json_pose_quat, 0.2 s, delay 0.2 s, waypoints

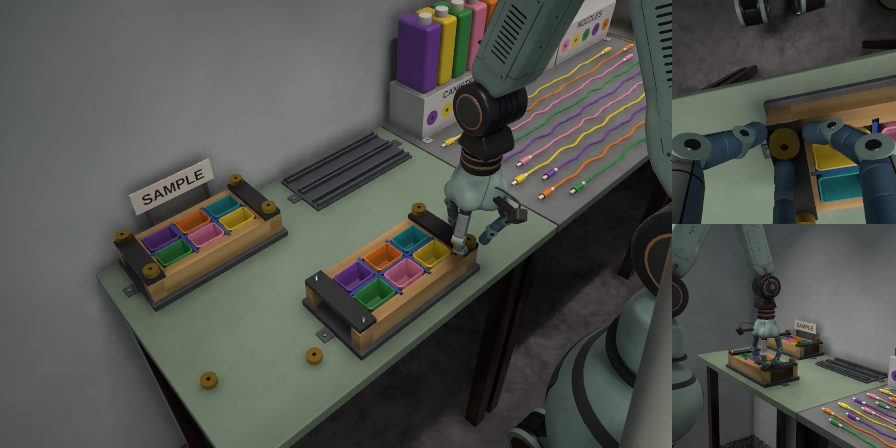R 283 -37 861, 0 -1 -100, 67 74 0, 34, tips 0 -25 146, 22 13 146, -21 12 146. Base. Camera -93 534 1496, 59 -46 -67, -65 -76 -5
{"arm": {"position": [0.283, -0.037, 0.861], "rotation": [0.002, 0.362, 0.932, -0.002], "gripper": 0.034, "thumb": [0.000, -0.025, 0.146], "index": [0.022, 0.013, 0.146], "middle": [-0.021, 0.012, 0.146]}, "base": [0.000, 0.000, 0.000]}

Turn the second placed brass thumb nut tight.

{"arm": {"position": [0.283, -0.037, 0.862], "rotation": [-0.002, 0.123, 0.992, -0.003], "gripper": 0.021, "thumb": [0.000, -0.018, 0.146], "index": [0.018, 0.010, 0.146], "middle": [-0.014, 0.008, 0.146]}}
